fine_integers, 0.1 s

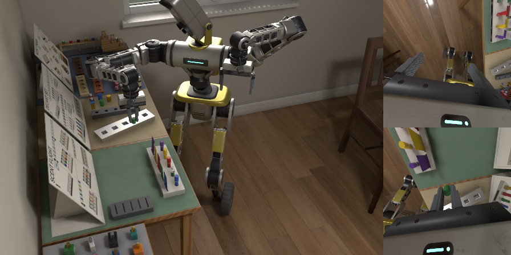R 424 -202 974, 2 1 -100, 53 -85 0, 17. L 338 221 1137, 0 0 -100, 0 -100 0, 110. Base. Camera 1785 379 2015, -78 -19 -60, -23 97 0
42431,-20166,97365,-30145,-8633,-371,1658,33752,22132,113658,-31407,-25,-40,11000,0,0,0

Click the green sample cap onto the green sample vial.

45628,-15632,96864,-29983,-9012,-487,0,33758,22149,113539,-31416,-23,-10,11000,-2,-4,-2
